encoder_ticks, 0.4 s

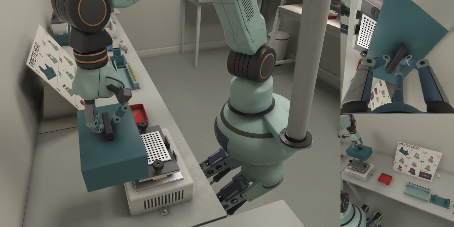R joints -33 16 84 -6 72 26, 424 260 237, 0 -1 -100, 99 14 0, 8, tips 0 -17 147, 6 8 143, -5 8 143. Torso joints 192. Base. Camera 351 721 587, -13 -80 -59, -99 16 0
1676,2225,3000,1976,2869,2344,8,0,-17,147,6,8,143,-5,8,143,192,0,0,2048

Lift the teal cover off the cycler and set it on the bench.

1694,2380,2851,1977,2857,2326,35,-1,25,112,-10,-22,122,15,-23,116,192,0,0,2048
